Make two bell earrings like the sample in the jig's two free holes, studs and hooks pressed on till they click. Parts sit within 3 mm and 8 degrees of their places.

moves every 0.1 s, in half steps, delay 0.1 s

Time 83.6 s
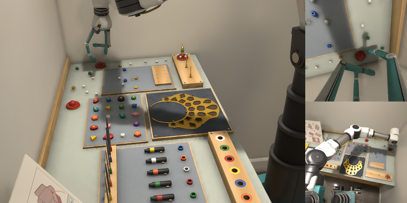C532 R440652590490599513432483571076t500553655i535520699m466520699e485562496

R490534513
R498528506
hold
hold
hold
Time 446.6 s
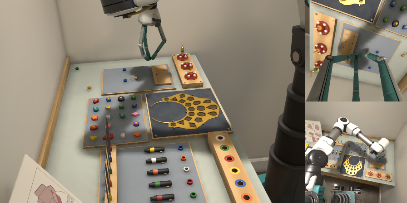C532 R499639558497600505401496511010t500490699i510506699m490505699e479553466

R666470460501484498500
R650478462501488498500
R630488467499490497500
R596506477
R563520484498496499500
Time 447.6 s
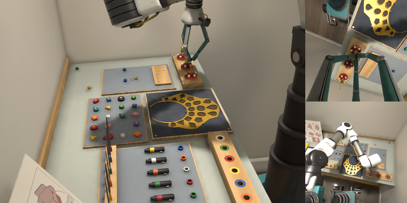C532 R532638550497600505400497501010t500490699i510506699m490506699e481563472

hold
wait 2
R499500502
hold
R499500502i488495495
hold
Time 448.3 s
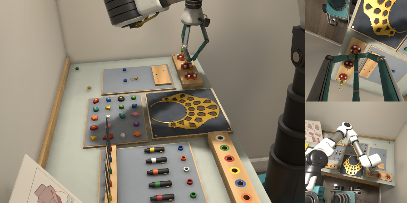C532 R531639550497600504400497501010t500490699i510506699m490506699e481563472

hold
hold
R504502500
R504506500
R507510499
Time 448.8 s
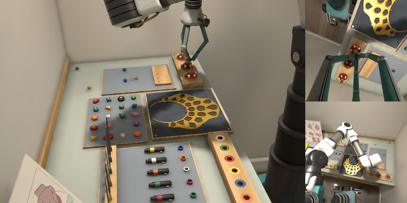C532 R532639550497600504400497501010t500490699i510506699m490506699e481563472

R505512498
R506514496
R505514498
R505512498
R505512498
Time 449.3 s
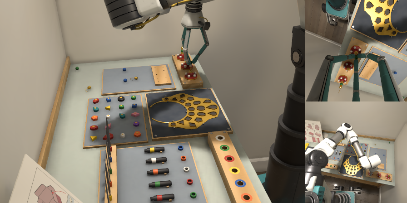C532 R532642550497600504400497501010t500490699i510506699m490506699e482564472

R504510500t500506499i489494496
R503510499
R503508499
R503508499
R503508499
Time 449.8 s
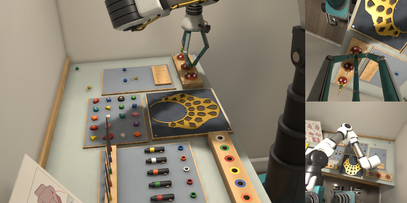C532 R532645550497600504400497501010t500489700i510506699m490506699e482565472

R503510499
R503512499
R503514499
R501514498
R501512498
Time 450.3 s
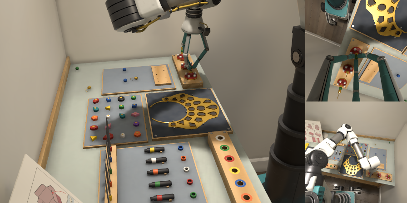C532 R532648550497600504400497501010t500489700i510506699m490506699e482566472

R502508496
Rm510495497
R503500499
hold
hold
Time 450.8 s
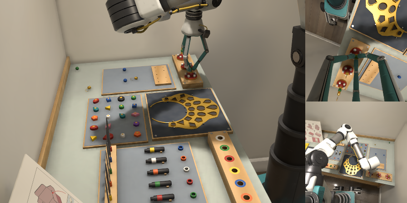C532 R532649550497600505400497501010t500489700i510506699m490506699e482567472

Rt500504499i494497498m506497498
Rt500501500i499500500m501500500
Rt500499500i501500500m499500500
Rt500498500i501501500m499501500
Rt500498500i501501500m498501500
Rt500497500i502501500m498501500
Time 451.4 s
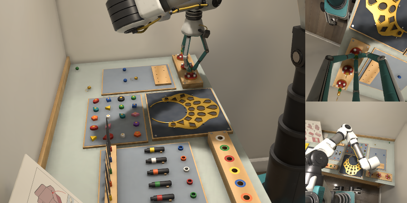C532 R532649550497600504400497501015t500487700i512507700m488507700e482567472

Rt500494500i505503500m495503500
Ri504502500m496502500
hold
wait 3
R503472499500498500500t500497500i503501500m498502500
R495450502502494501500
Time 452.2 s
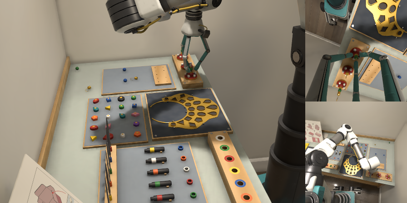C532 R532648550497600504400497501027t500480700i517510700m483510700e482566472

R460442514504482502500i502501500
R418454527506466502500
R381474538508450501500
R365488544508440501500e490468466
R360498546511432500500
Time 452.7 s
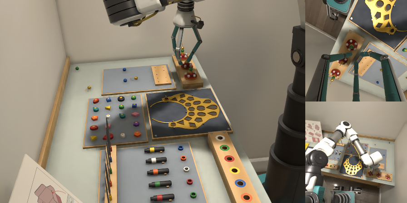C532 R519641555496600507402497481031t500478700i519511700m481511700e480559468

R363504545513426501500
R365506544514422502500
R368506543517420500500e496482494
R369506541518420499500e496484498
R370506542520418499500
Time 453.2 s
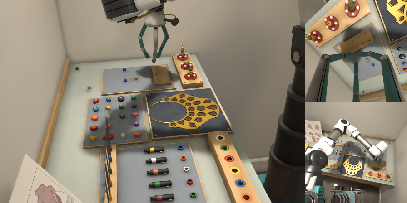C532 R487642565491599513429502430031t500478700i519511700m481511700e479556467

R370506542520416498500
R372506543521416496500
R372506543522416494500
R373506541522418494500
R371506540525420493500
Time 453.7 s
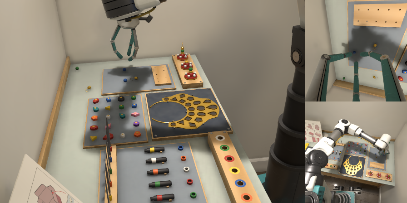C532 R463644574486597519474515404031t500478700i519511700m481511700e480558470

R370506542525422493500e507518542
R368506543525424493500
R365506544523426492500
R363508545523430492500
R364512546523436492500
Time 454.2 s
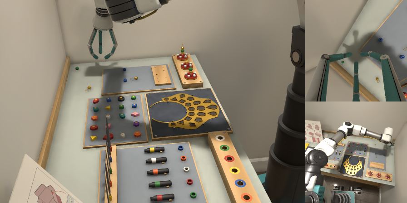C532 R432646584480595525533531411031t500478700i519511700m481511700e482563482

R378520541520448493500
R398528534516458493500
R433538520510472496500
R468540511
R490532503504494502500
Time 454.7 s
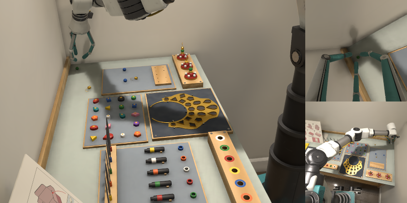C532 R412651591478593528558536427031t500478700i519511700m481511700e489567502

R501514498501498503500
R503502497
hold
hold
hold
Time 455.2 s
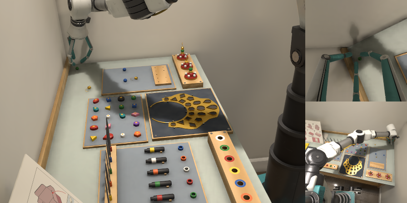C532 R411655592476593529559537428031t500478700i519511700m481511700e490567504

hold
R506494496
R509492495
hold
hold
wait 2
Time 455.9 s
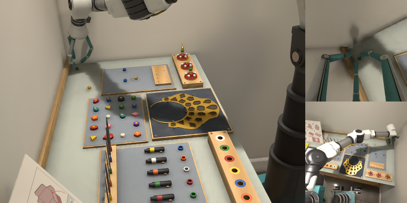C532 R411654591476593529559537428031t500478700i519511700m481511700e490567503

R503504493
R500512489
R497522486
R497526486
R500524489
R503520493
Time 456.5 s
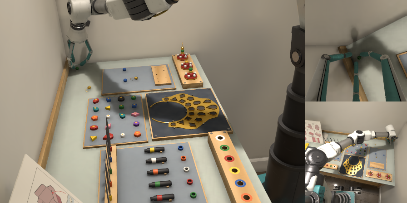C532 R410659590477593529559537428031t500478700i519511700m481511700e491569505

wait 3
Rm499500500
hold
Ri500501500
hold
hold
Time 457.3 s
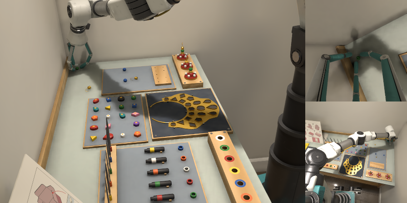C532 R410661590477593529559537428030t500478700i518510700m481511699e492569506

hold
Rm499501501
hold
Rm498501501
hold
Rm498501500
Ri498499501m499500500
Rm502499501
Ri498499501
Ri497499501
hold
Ri496499500
Ri495499499m501500500
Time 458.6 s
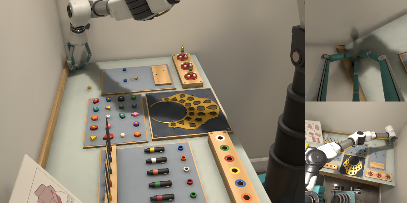C532 R410661589477593529559537428025t500478700i514508701m483509700e492569506

Ri494499499
Ri495497499
R508494497i498498499
Ri499498500
hold
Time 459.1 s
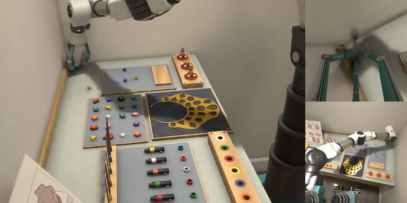C532 R410661590476593529559537428022t500478700i509506700m483509700e492569506

Ri500499500
hold
Rm501500501
Ri500501500m503499500
Rm504499500
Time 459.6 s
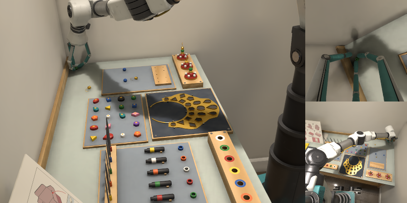C532 R410661590476593529559537428021t500478700i510505700m485509701e492569506

R506496496m504499500
hold
Ri497501499
Ri496501498
Ri495500498
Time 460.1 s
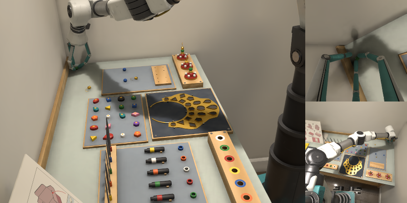C532 R410661589476593529559537428021t500478700i510506699m486508701e492569506

hold
Ri496499500
Ri497499500
Ri498500501
Ri498500500
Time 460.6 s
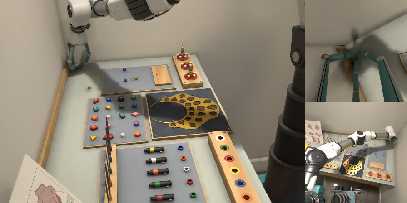C532 R410661590476593529559537428021t500478700i510506700m486508701e492569506

Ri497499499
hold
hold
Ri498500499
Ri498501499
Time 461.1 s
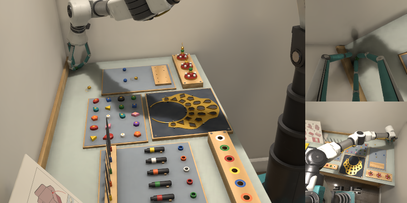C532 R410661590476593529559537428020t500478700i510505700m486508701e492569506

Rt500502499i499500499m504498498
R508480497500502500500t500506500i499500500e503500499
R512456496499504502500t500505500i499500500e487496479
R537438494495516502500t500505500
R576434488488532502500t500505500m502500499
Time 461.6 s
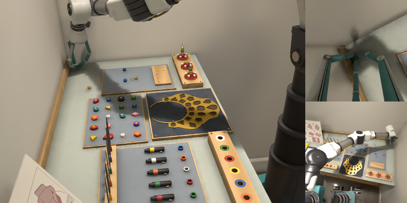C532 R411656590477593528557537426016t500484700i512506700m487507700e490569501

R612442485483548500500t500505500
R634454484478560500500t500505500
R641464484477570499500t500505500m501500500e479480450
R641470484477576497500t500505500e487486464
R636472484478580495500t500505500
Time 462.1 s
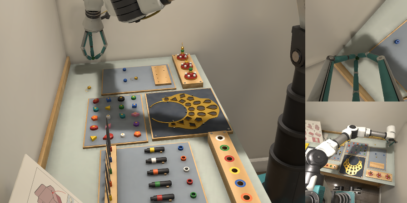C532 R439647586488597522516524404011t500494700i511506700m486507700e483564486

R632474485481584494500t500501500i496499499m503499499
R628474488481586492500t500504498i491495497m509495497
R626476487484588491500t500508496i487493495m513493495
R624476488487588488500i490494496
R624476488490590487500t500500501i500499501m499501502
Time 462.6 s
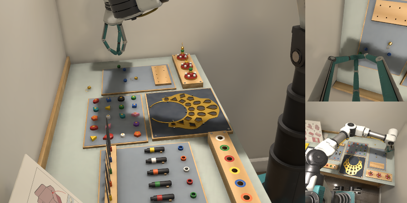C532 R463643584502599514464514408000t500497698i505504698m494504698e482560483

R624476488493590486500t500501501i498498501m500499502e502500512
R624476488495588485500t500501501m502499501e504504512
R624476488499588482500i496497500m504497500e504504512
R626476489501586481500m505497500e505506515
R628476488504586480500t500506498i493495497m506496498
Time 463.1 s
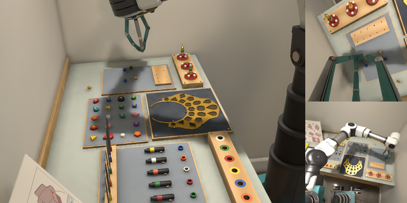C532 R489639581518598505418518445000t500495700i506504701m494503700e482560485

R631476486506582481500i492495497m507496497
R633478485508578480500m506497497
R636480484508574480500i493495497
R633484485508564480500
R622490487509554482500m506496497e511520520
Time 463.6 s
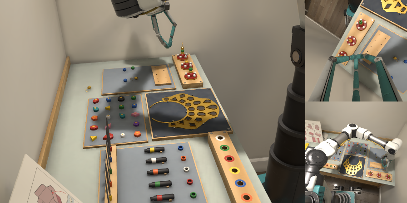C532 R517635578532595496405531497000t500496700i505503701m494503700e483561489

R599504491508540486500
R568520491506528490500t500506498
R539524494502516494500i493496497
Rm506497498
hold
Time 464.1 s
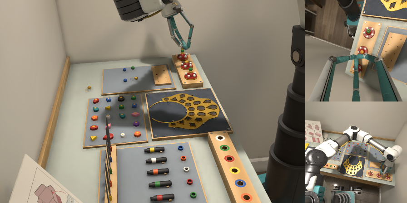C532 R531638576537593493409538517000t500496700i505504701m494503700e485565491

hold
R503498497
Rt500505498
R501494498i494496497
R489482500501500503500t500499498i499499498m501499498
R470470501502498505500t500489499i507504499m493504499
R434476503502496512500t500485500i512507500m489506500
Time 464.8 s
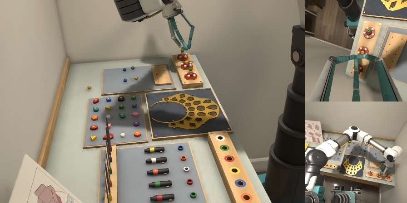C532 R529636576536593493408537517003t500492699i506504699m493504699e485564491

R401492505501492518500t500488501m490506501
R376510508501490524500
R365522508501488529500e496496490
R363528507502488531500
R365532508504486532500t500501500i500499500
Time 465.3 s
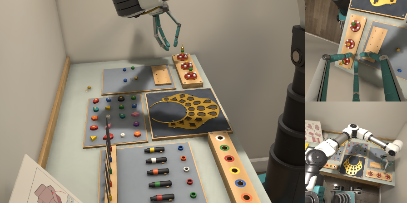C532 R504638578522598496403522511027t500480700i517511700m483510700e483562489

R365534508504486532500
R370538507505486530500
R386542505503490525500
R405546504502492520500
R441548502
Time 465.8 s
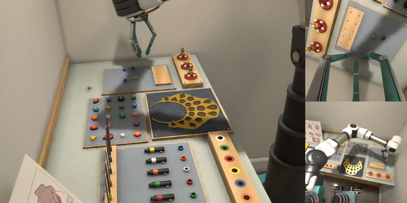C532 R477647580504600499400504502026t500481700i517510700m483510700e484562489

R470546501e509522504
R492532499502498505500
hold
hold
hold
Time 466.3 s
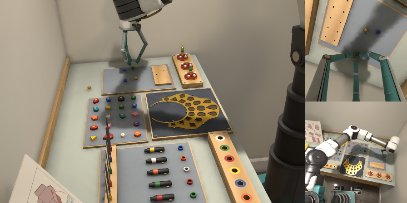C532 R473653580500600500400500501026t500481700i517510700m483510700e485565490

hold
hold
hold
R500498500
hold
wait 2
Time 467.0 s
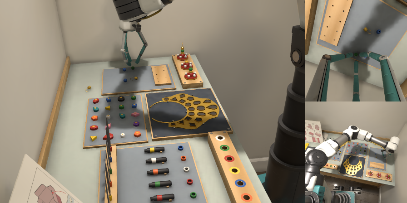C532 R473654580500600500400500501026t500481700i517510700m483510700e485565490

R503498499
R503504499
R503514499
R503522499
R503528499
R503526499
R503520499
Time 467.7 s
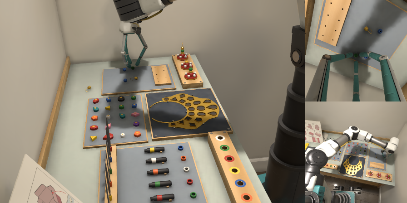C532 R473658580500600500400500501026t500481700i517510700m483510700e485566491

R503510499
hold
hold
Ri500500499
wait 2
Rt500505500i496498500m505497500
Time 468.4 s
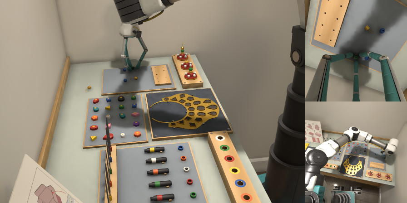C532 R473660581500600500400500501026t500481700i517510699m483510700e486567491

hold
Rt500505500i496498500m505497500
Rt500505500i496498500m505497500
Rt500505500i496498500m505497500
Rt500501500i500500501m501499500
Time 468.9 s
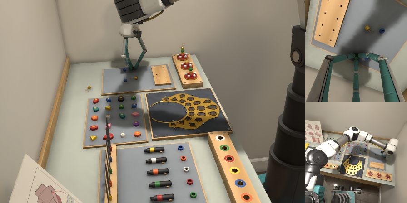C532 R473660581500600500400500501012t500489700i512507700m489506700e486567491

Rt500504498i495497498m506496497
Rt500508496i489494495m511494495
hold
Ri490494496
Rt500507498
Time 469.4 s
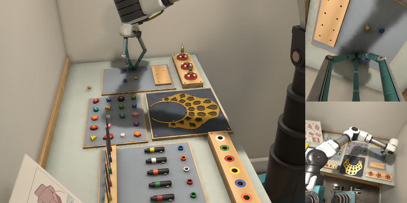C532 R473660581500600500400500501010t500490699i511506699m491506699e486567491

hold
hold
R505472498500504500500
R514448497500508500500
R549430492500520500500
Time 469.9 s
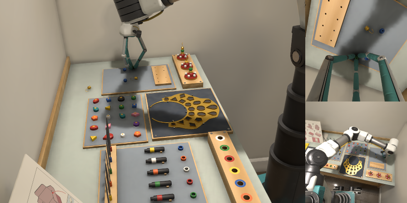C532 R473657580500600500400500503010t500490699i511506699m491506699e485566490

R590428487500534500500e488482478
R623434483500550500500
R641440482500560500500
R646446480498566499500
R646450480498570499500
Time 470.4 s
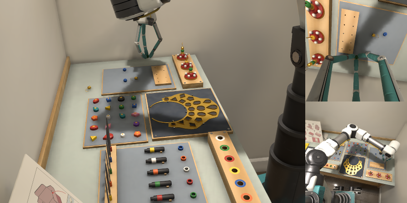C532 R495644578499600501406499535010t500490699i511506699m491506699e483562487

R649454479498570499500e504502512
R646456480499566497500e509510521
R635464482499556497500e510512523
R619476484499546497500
R590498487500532500500i489495496m511494496
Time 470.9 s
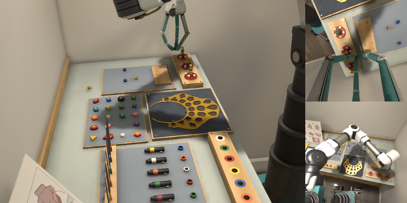C532 R526636574500600500432500573010t500490699i511506699m491506699e485563491

R560514490500520500500
R533518494
hold
hold
hold
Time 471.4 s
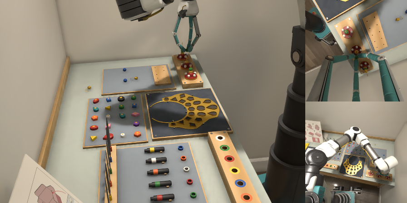C532 R531639573500600500437500577010t500490699i511507699m491506699e486565494

hold
R503500499
R502504496
R502508496
R502512494
R502512494
R500512494
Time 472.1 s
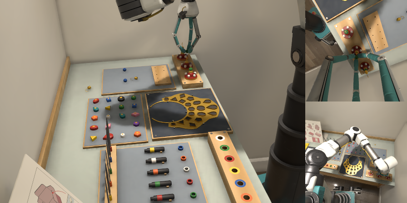C532 R531640573500600500437500577010t500490699i511507699m491506699e486566493

R502512496
R502512496
R503512499
R503510499
R503508499
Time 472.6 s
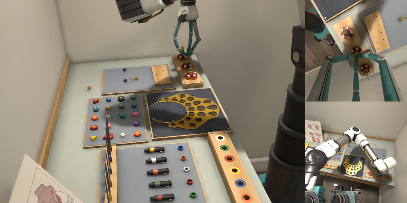C532 R531644572500600500437500577010t500490699i511507699m491506699e486567493

R503506499
R501508498t500506499m511495496
R501508498
R501510498
R501512498
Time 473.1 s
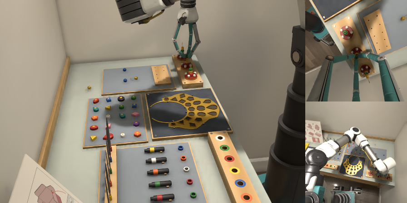C532 R531646572500600500437500577010t500489700i511507699m491506699e486567492

R501512498
R501514498
R501512498
hold
hold
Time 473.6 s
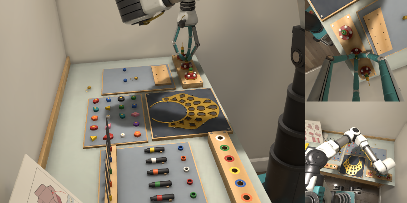C532 R530648572500600500437500577010t500489700i511507699m491506699e486568492

hold
hold
Rt500505498i491495496m509496496
Rt500502499i496498498m504498498
Rt500499500i501500500m499500500
Rt500499500i501501500m499501500
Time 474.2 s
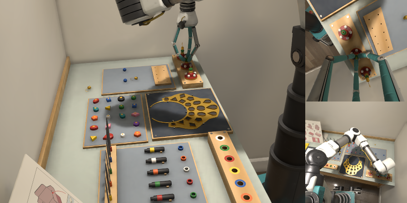C532 R530649572500600500437500577012t500489700i512507699m490506699e486568492

Rt500498500i501501500m499501500
Rt500498500i502501500m498501500
Rt500495500i504502500m496502500
Rt500494500i504503500m495503500
Ri502501500
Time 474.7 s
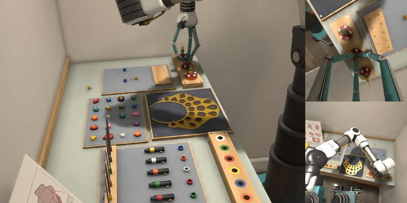C532 R530649572500600500437500577021t500484700i516509699m486508699e486568492

hold
hold
hold
R501480498500494500500t500495500i504502500m496502500
R501466498500486500500t500490500i509505500m491505500
R501474498500462500500t500486500i513507500m487507500
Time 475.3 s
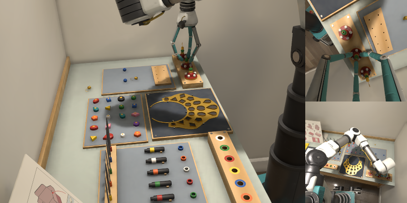C532 R530646572500600500433500574041t500473700i523513699m477513700e486567492

R502496496500444500500t500488500i511507500m488507500e501508492
R501518498500446500500m493504500
R501528498500460500500t500497500
R501522498
R503512497500490500500
